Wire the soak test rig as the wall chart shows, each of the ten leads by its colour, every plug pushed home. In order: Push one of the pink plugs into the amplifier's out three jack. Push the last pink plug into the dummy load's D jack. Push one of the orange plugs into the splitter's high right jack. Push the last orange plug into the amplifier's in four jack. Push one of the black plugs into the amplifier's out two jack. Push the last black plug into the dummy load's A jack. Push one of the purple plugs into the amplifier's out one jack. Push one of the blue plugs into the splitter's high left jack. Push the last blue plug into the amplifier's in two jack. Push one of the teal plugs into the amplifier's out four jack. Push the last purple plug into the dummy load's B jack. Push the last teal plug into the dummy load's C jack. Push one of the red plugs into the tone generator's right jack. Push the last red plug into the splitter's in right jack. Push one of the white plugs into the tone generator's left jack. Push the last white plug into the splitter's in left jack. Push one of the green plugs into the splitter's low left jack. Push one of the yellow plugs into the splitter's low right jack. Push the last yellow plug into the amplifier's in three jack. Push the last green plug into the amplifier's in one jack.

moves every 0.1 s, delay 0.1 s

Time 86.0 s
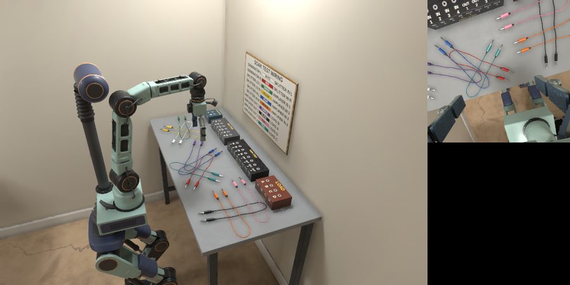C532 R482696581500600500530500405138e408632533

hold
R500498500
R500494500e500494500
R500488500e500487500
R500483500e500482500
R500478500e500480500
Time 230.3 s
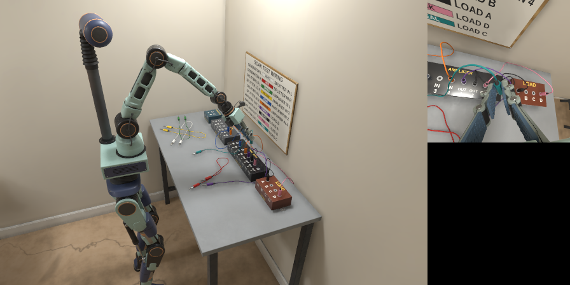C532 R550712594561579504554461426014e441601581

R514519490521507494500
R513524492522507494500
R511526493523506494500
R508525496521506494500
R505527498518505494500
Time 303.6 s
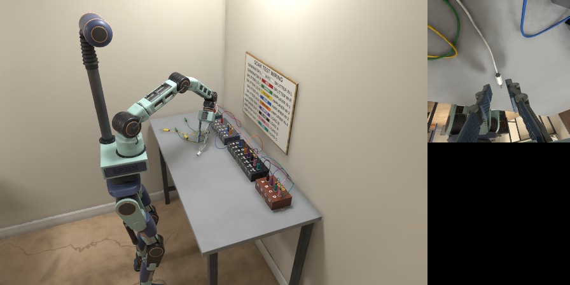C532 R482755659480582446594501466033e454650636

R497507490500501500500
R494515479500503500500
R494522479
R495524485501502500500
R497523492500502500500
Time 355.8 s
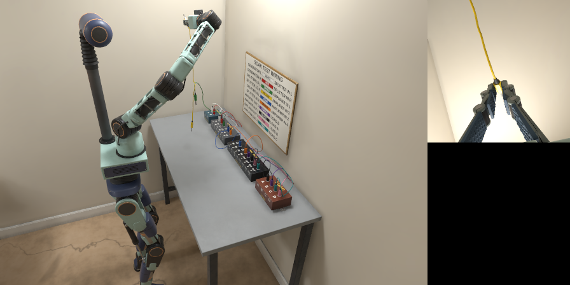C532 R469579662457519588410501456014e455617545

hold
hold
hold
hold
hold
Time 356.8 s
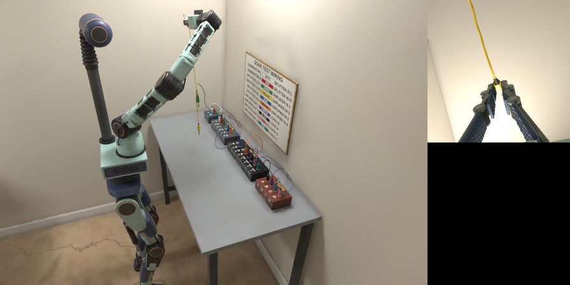C532 R469579662457519588410501456014e455617545

hold
hold
hold
hold
hold
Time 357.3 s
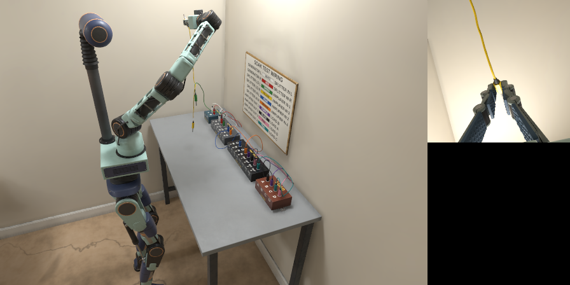C532 R469579662457519588410501456014e455617545

hold
hold
hold
hold
hold
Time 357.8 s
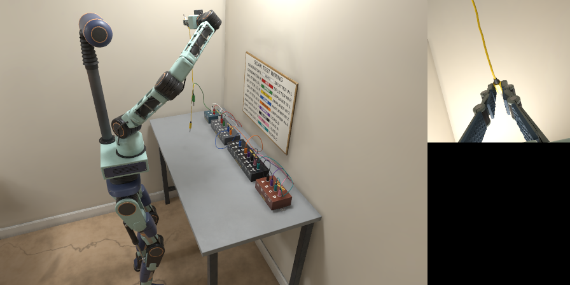C532 R469579662457519588410501456014e455617545

hold
hold
hold
hold
hold
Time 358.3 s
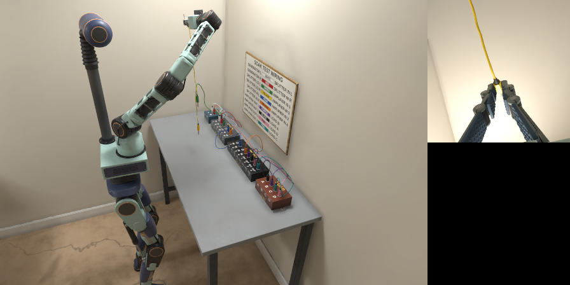C532 R469579662457519588410501456014e455617545

hold
hold
hold
hold
R501503485
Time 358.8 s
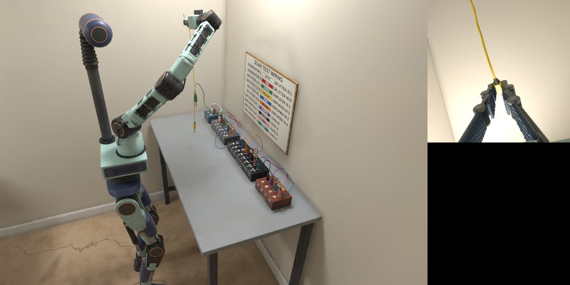C532 R469579662457519588410501456014e455617545

R502507469
R503510455
R502512450e493515466
R502512449e493518467
R503513448e491517470
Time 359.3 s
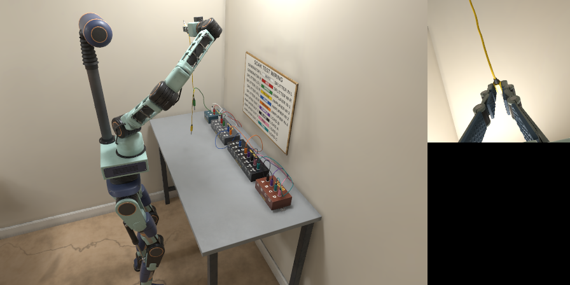C532 R469583641458518589410502457014e451622531

R503515447e490517471
R502518449e490519472
R502523452e489521472
R502529456e489524473
R502538464e490527474
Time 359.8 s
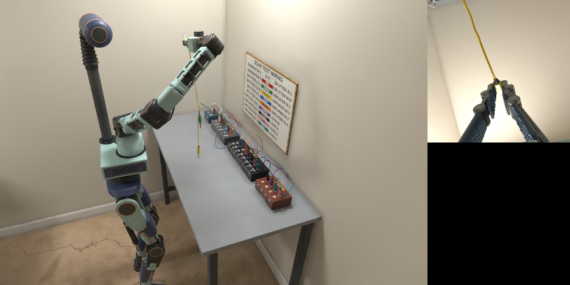C532 R470594614457518589410502457014e444633513

R501546475e491529476
R501550489e493529480
R502552500e498528486
R504552511e501525491
R504550518498500498500e505520496
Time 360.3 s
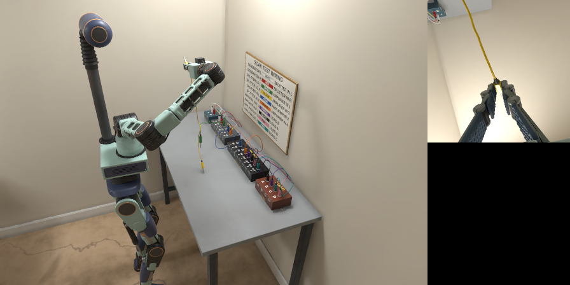C532 R471623607457518588410501456014e440653500

R504543523496498493500
R505538525494496487500
R506537529492495480500
R506539533491494476500e519485520
R507539535490493474500e520482524
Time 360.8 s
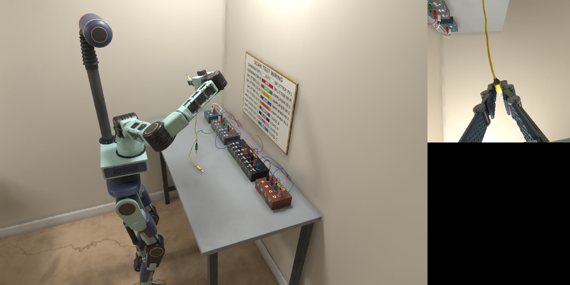C532 R474645622457539581417520447014e449652506

R509540536489493473500e518478526
R511540536489493473500e515476527
R512539536490493473500e513476528
R514538535490493474500e511476529
R516538536490493473500e509475532
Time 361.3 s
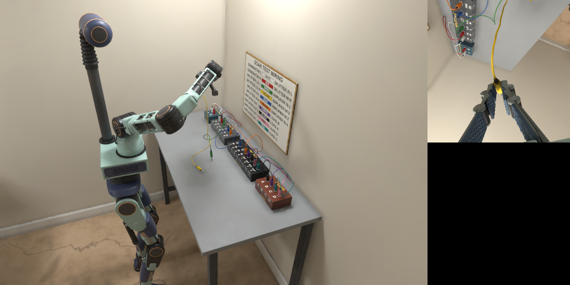C532 R480665640472569566440541431014e457642519

R518538536490494473500e507474534
R519537534491494473500e505475535
R520536534491493474500e504475537
R521537534491493473500e502475542
R520537534491494474500e500475545
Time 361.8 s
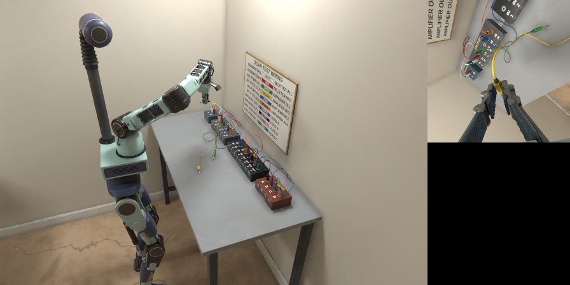C532 R490686659502587549474548416014e462629539

R520537534491493473500e498477551
R521536535491493473500e497480555
R521535534491493474500e497486558
R522534535491493474500e499494561
R524533536491493474500e503505562
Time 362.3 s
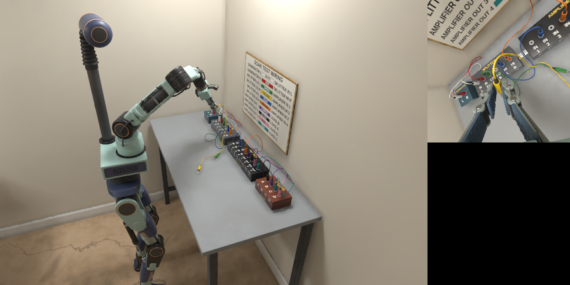C532 R503709679543584534511532406014e463619575

R525531536492493474500e506516560
R524530535492493475500e507525557
R522531532492494476500e507532554
R519533527493495479500
R514535519496496485500
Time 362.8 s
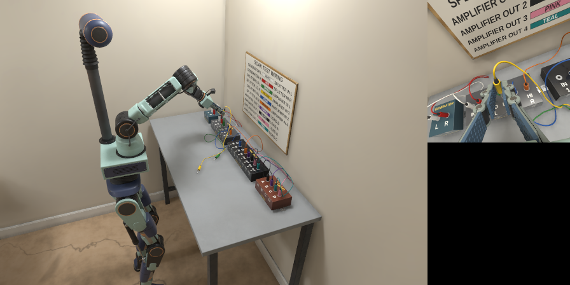C532 R515726697572564528532506405014e466633605

R509537512498497491500
R505533505
R502526501
R501514499
hold
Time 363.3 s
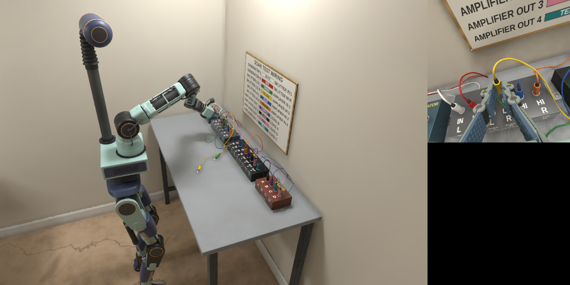C532 R518741701576558529535501406014e469645613

hold
hold
hold
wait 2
R499503500499500500500
R498507500
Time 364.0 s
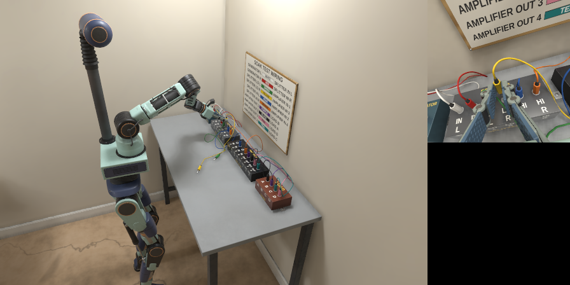C532 R518741701576558529535501406014e469645613

R499510500499500499500
R500511500
R500513500
R499515499
R499516500
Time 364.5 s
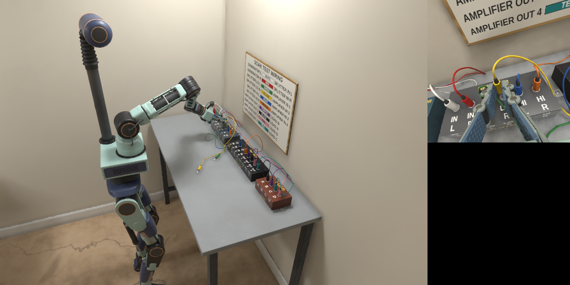C532 R517747701577558528535500406014e470649615

R499518500500500501500
R499518501
R499520500
R500519501
R500515501
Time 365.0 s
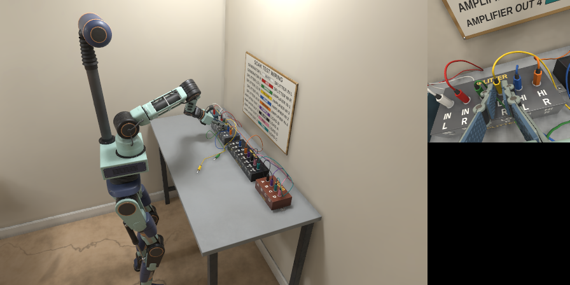C532 R517752700578556528534500406014e470654617

hold
hold
hold
R500508501
R500503501499500504516
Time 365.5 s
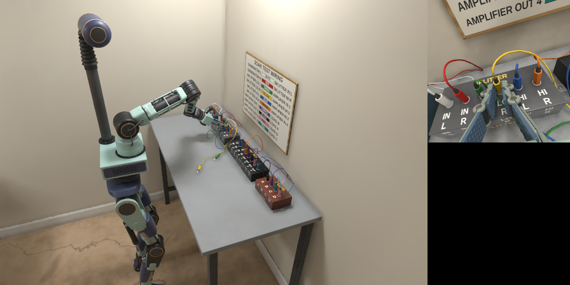C532 R517752700578556528534500406014e470654617

R500501501499500503500
hold
hold
R498499500
R490490497e500492495
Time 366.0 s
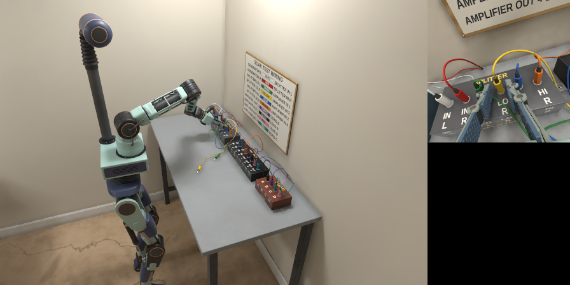C532 R517752701577558528534500406030e470653617

R481481492499499501500
R476474488496497503500
R474474485491495507503
R474475478486492511500
R474477470483490515500
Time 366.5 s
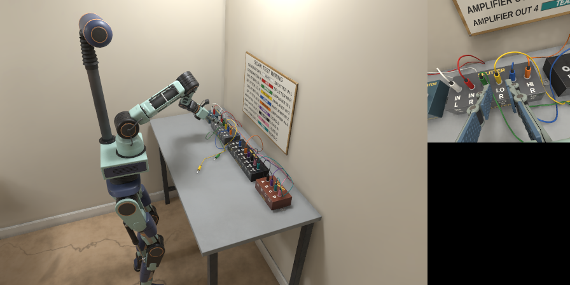C532 R504740693568569526542493410033e466636608

R476482462482489517500e491464465
R478489457480488517500e495474464
R483497453480488517500e500486467
R487502452480488518500e505496469
R489505452480488518500e509505474
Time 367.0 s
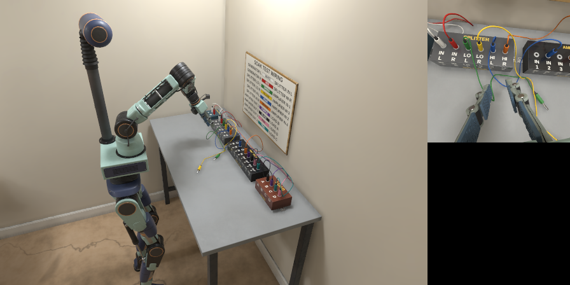C532 R494735672542590512563481424033e464623593

R490506452480488518500e512510479
R490507452480488518500e513513485
R490508452480488517500e512515490
R489509451479488518500e512518495
R490509452479488517500e512519500
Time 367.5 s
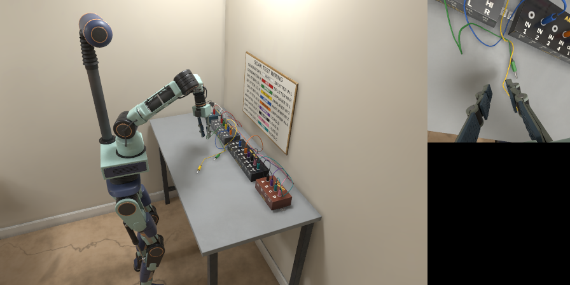C532 R487738644507598480586483451033e470630581

R491512454480488517500e513521504
R491516456480489517500e513524509
R493521463481490515500e513528513
R495524474485491512500e512530517
R497527486490494508500e510528515
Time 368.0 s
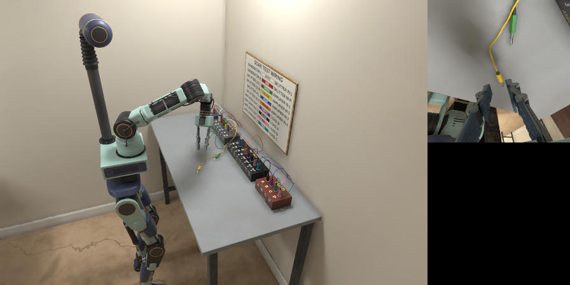C532 R482746624489586451596496472033e476639583

R499525494495497504500e507522512
R500515498e504513507
R500505500499499500500
hold
hold
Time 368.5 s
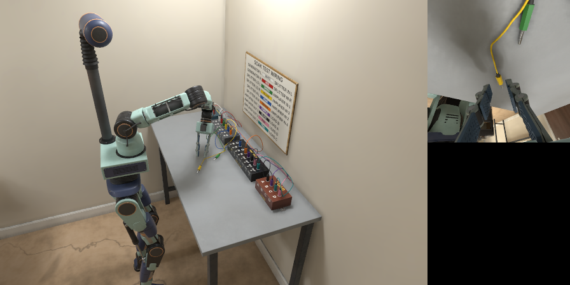C532 R482755622486582444597500477033e479649589

R498507489
R496514478500501500500
R496521478
R497525484
R498523491e505514496
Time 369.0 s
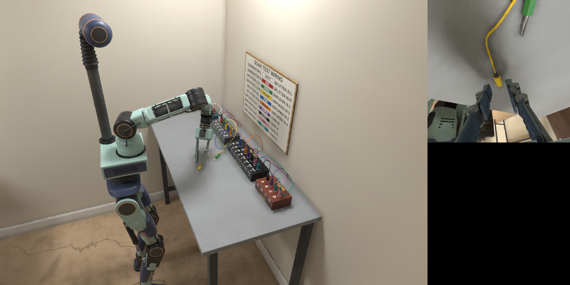C532 R480763613486582444597500476033e480651585

R500518496
R500510499
hold
R500503500501500500490
R500503500501500500490
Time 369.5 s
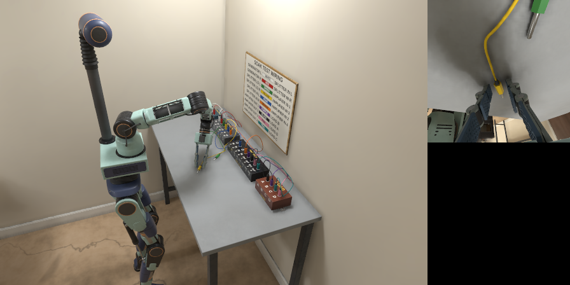C532 R480767612486582444597500476033e481654584

R500504500501500500490
R500504500500500500490
R500503500500500500490
R500503500500500500480
hold
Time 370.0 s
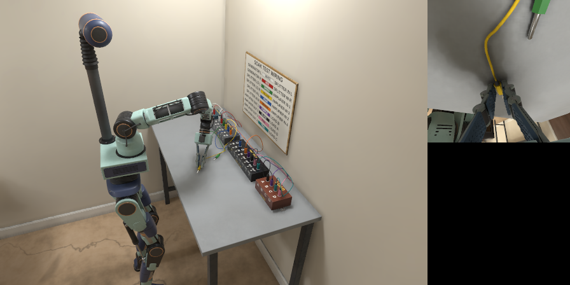C532 R480768612486582444597501476015e481655584

hold
hold
hold
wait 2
R505489501501500500500
R509476501502501501500
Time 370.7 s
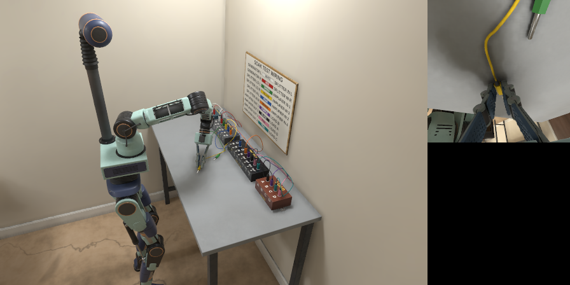C532 R480767612486582444597501476014e481653584

R509473500507502504500
R509478499512502508500e499490464
R509482499516502511500
R510485499518503511500
R510486499519504510500
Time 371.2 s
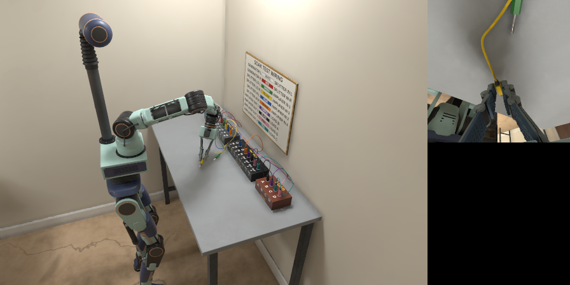C532 R485755612474589462595518475014e479647565

R510486499519505509500
R511487500520505508500e494511456
R511488501520505507500e493514458
R511489501520506505500e491515459
R512489502519507504500
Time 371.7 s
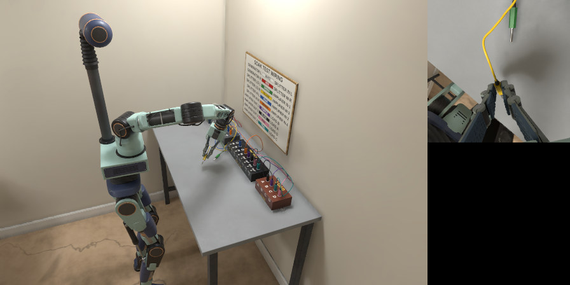C532 R491748612460591496589539477014e476651546

R513490502519508503500
R513491503520509501500
R513492504519509500500
R514492504519510499500
R514493505518511498500e482525466
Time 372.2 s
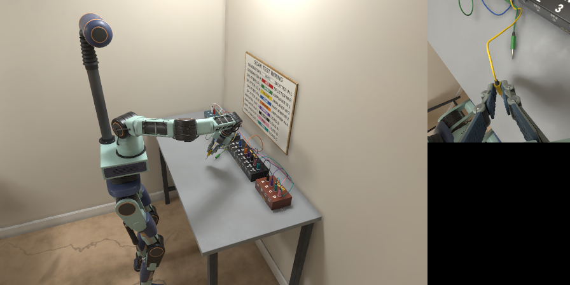C532 R498742614460583539584550480014e468662523

R514493505517512496500
R514493506516514495500
R515494506515515494500
R515495507513515493500
R515496508512516492500
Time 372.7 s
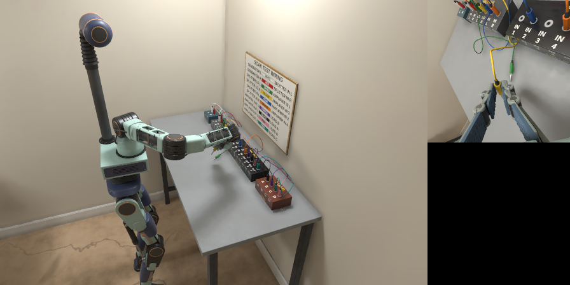C532 R507738617481569570583549474014e457673508

R516496509510517491500
R516496509508518491500
R516497509506518490500
R515498510504518490500
R514499509501517491500
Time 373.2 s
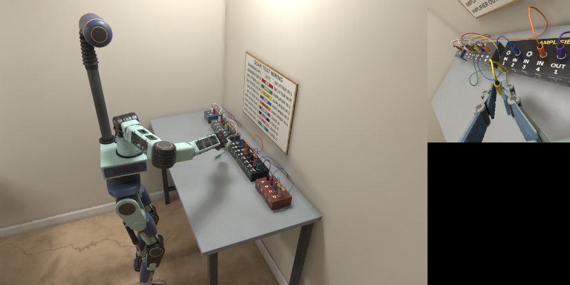C532 R516736622518557580579540454014e449669502

R512500510500516492500
R510501511499515493500
R511500511497515493500
R515499510495516493500
R518499510493517493500
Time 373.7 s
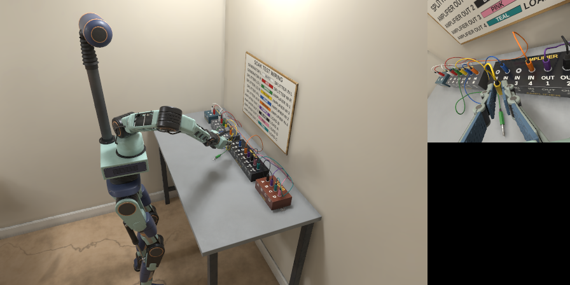C532 R521737627545554571569530434014e458637524

R518500510491518493500
R518501510489519493500e505475580
R518502511488519495500
R518503511488517496500
R518504512490513498500
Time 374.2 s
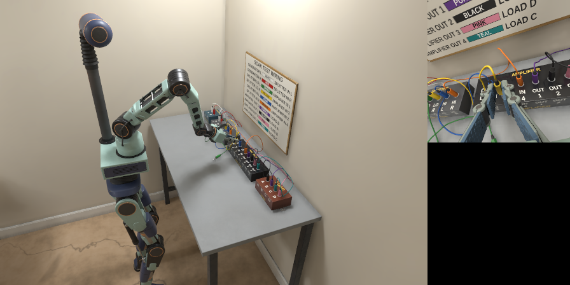C532 R531737632571556543546510412014e463620566

R519506511494508499500
R519507509
R512506506
hold
hold
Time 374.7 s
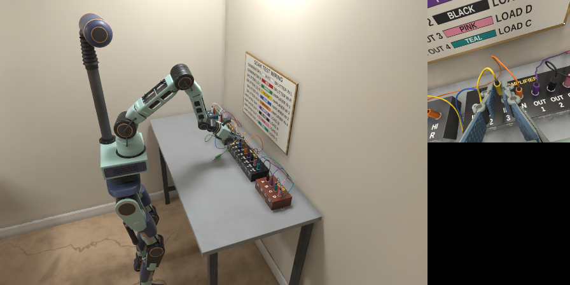C532 R541740637577558528534500406014e465622582

R500500500
hold
R500503500
R499506499499500500500
R499508499
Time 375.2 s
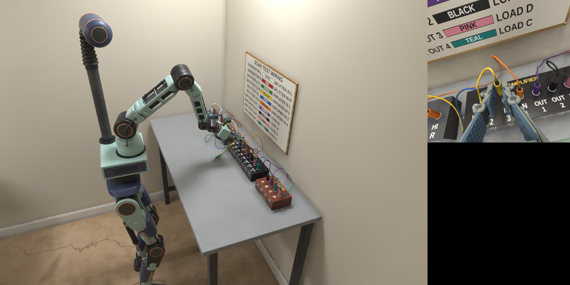C532 R540741637577558528534500406014e465623582

R500509500
R500511500
R499514500
R499516501
R498517501
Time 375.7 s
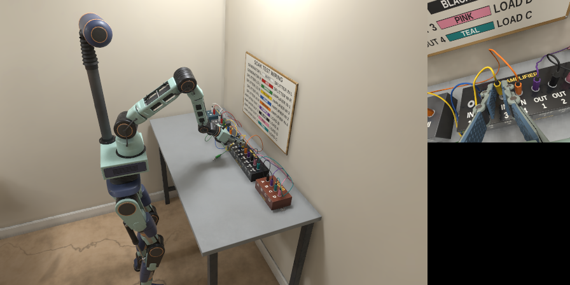C532 R541746636577557527534499406014e468627583

R499517501
R498520501
R499521501
R499516501e506510497
Re504507498
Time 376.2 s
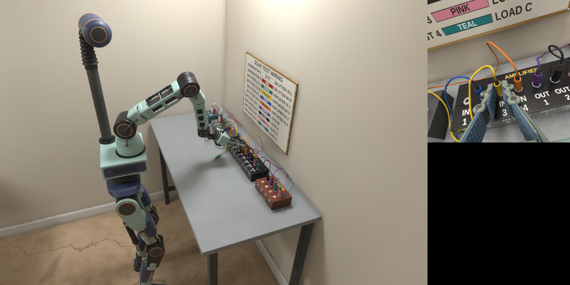C532 R540751636579555528534499406014e472632583

hold
hold
R499507501
R500502501499499504516
R500501501
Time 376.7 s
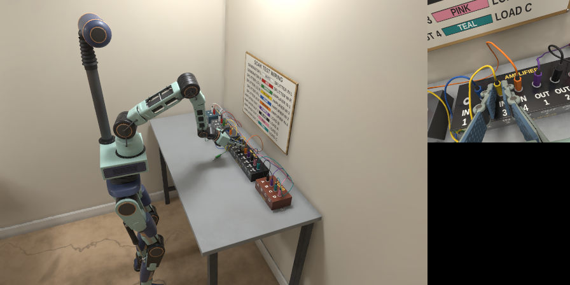C532 R541751636578556528534499406014e471631583

R500500502
hold
R498498499
R490490496
R482481493500500501500
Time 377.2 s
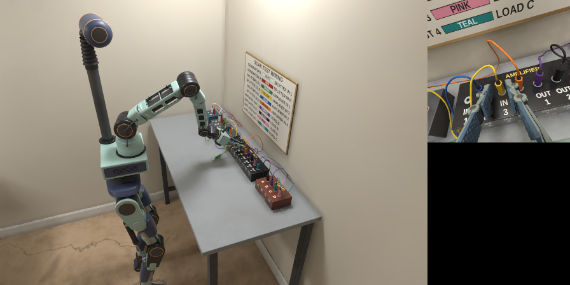C532 R540750636576558528535499406030e470629582

R481479492498498506500
R483482493495495511503
R484483495492493516500
R483483496491492519500
R482484498491492519500
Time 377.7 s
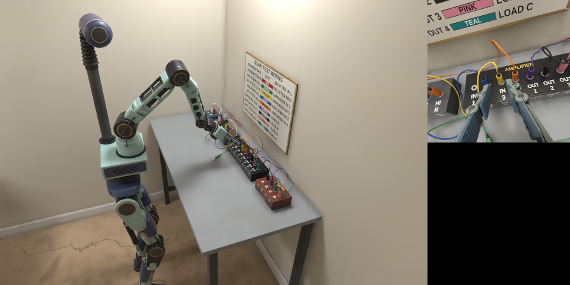C532 R530740633562573528542499409033e453611582

R482487500491493518500
R481489505490492518500e468489548
R480492508489492519500e477498547
R481499509487492519500e491509541
R484506512485491519500
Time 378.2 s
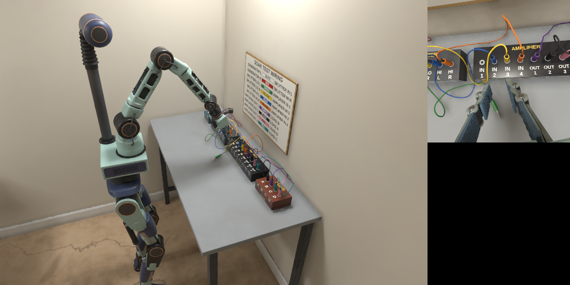C532 R519734635528594520555501417033e440606603

R487512515484491518500
R489515516485492517500
R491518514485492517500
R493520512484491517500
R494522510484492516500
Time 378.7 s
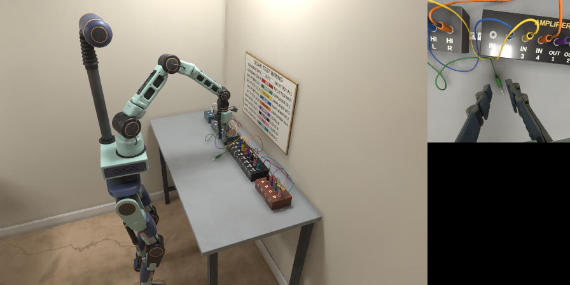C532 R513741642493600494568500427033e450625621

R496523508485492514500
R498522504488493511500
R499521502492496507500
R500515501496498503500
R500506500
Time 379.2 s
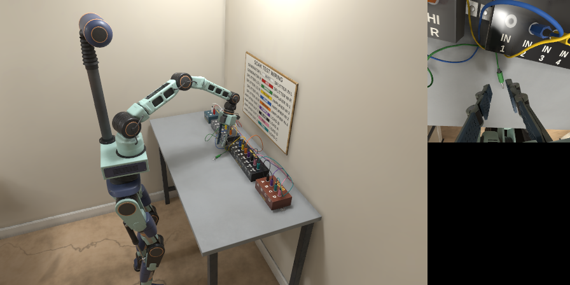C532 R511752645475592470576500435033e459649630

hold
hold
R497510494500502500500
R494521487500504500500
R494527487500504500500
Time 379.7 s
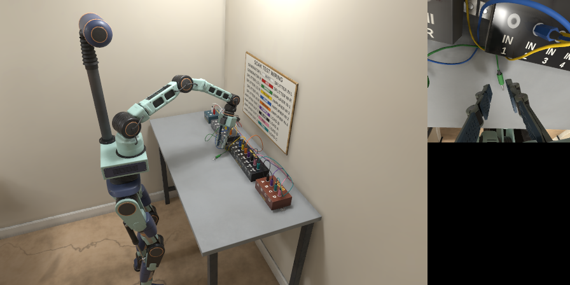C532 R510756643474592470575500434033e460649629

R495527491500503500500
R497523496500502500500
R499518498
R500510500
R500503500
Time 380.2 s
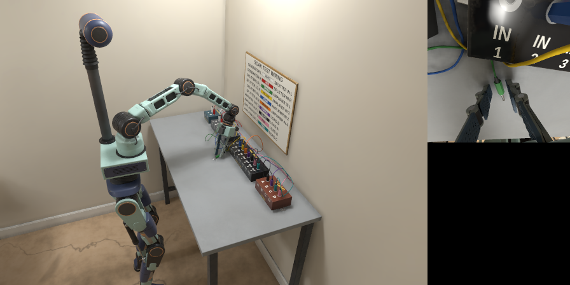C532 R509767640473592471573500431033e462654629

R500503500501500500490
R500503500500500500490
R500503500500500500490
R498502501500500500490
R498502501500500500490
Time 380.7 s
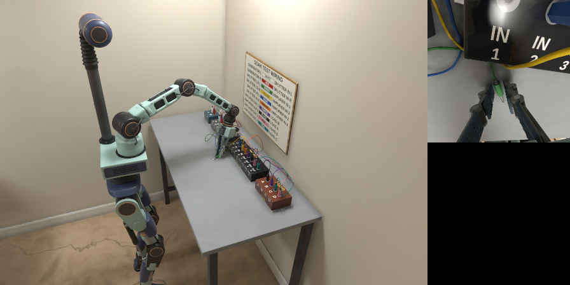C532 R509768640473592472572500431020e462653629

R499502500500500500484
hold
hold
hold
hold
